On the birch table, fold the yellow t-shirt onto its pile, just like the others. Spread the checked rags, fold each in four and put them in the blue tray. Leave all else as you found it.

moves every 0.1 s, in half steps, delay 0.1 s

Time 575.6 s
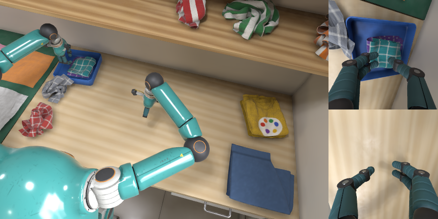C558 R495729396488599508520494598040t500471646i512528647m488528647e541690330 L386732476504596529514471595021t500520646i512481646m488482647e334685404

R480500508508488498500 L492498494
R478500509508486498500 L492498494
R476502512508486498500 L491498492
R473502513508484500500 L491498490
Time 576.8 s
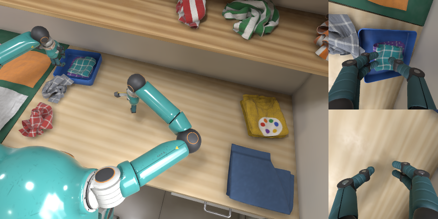C558 R475730406485595526481472594040t500471646i512528647m488528647e535695341 L378730470504595531514469594021t500520646i512481646m488482647e323684400

R455506522515478502500 L484496488
R455506522514478504500 L483496486
R453508523514478504500 L483496486
R451510526514480504500 L483496486
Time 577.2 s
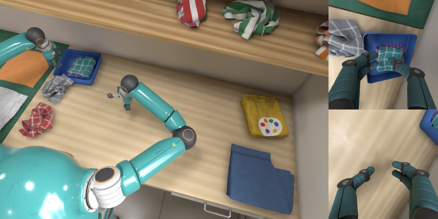C558 R464732412478592532466462586040t500471646i512528647m488528647e531699346 L375729467504595531514469594021t500520646i512481646m488482647e318683398

R451508526514480504500 L483494486
R449508526514480506500 L481494487
R449508526515480508500 L481496485
R448510529514478510500e482518516 L481496485500502500500
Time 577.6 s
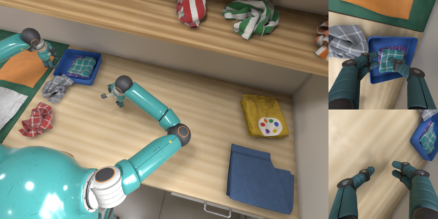C558 R453734418470587538455452575040t500471646i512528647m488528647e527704350 L371728464504595531514469594021t500520646i512481646m488482647e314682396

R446512529514478510500 L481496485
R445512532516478512500 L481496487500500500500
R445514532517476514500 L483496486
R446516534517474516500i500499500m500499500 L483496486
